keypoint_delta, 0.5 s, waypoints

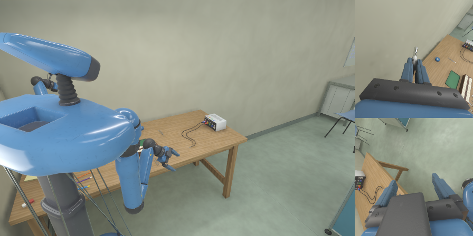R -13 785 958, 67 72 17, -25 44 -86, 94. L -899 464 1488, 41 47 78, 88 1 -47, 12. Base. Camera 1763, 0 44 90, 100 0 0

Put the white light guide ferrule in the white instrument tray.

R500500500 L435672468481523496503520486 B500500500
